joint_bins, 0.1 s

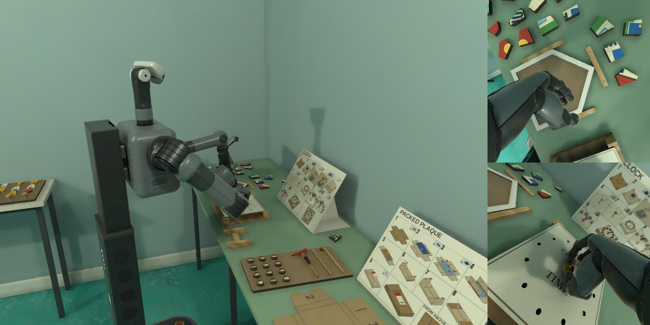R joints 42 19 -76 96 8 -79 88, 501 94 42, -1 6 -100, 100 0 -1, 6, tips 16 30 107, 25 61 108, 6 45 63, -14 43 56. L joints 24 46 -13 87 56 -92 104, 599 356 109, 9 -71 -70, -8 -71 70, 29, tips 17 -24 124, 26 -69 125, 6 -70 125, -15 -70 121. Torso joints 707. Base. Camera -291 -1381 830, 46 83 -32, 87 -49 -2

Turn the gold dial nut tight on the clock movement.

128 114 131 114 128 106 154 0 128 128 128 128 128 128 128 128 128 128 128 128 128 128 128 128 128 128 128 76 128 128 128 128 128 128 128 128 128 128 128 128 128 128 128 128
